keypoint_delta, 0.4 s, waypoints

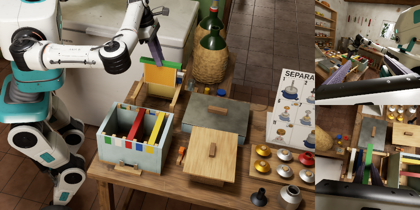R 37 798 1178, 34 94 -9, -25 0 -97, 21. L -184 607 1506, 13 7 -99, -90 -40 -15, 128. Base. Camera 1822, 2 66 75, 100 -3 0

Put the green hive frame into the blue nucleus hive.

R486459476495500485509500525 L500500500 B500500500
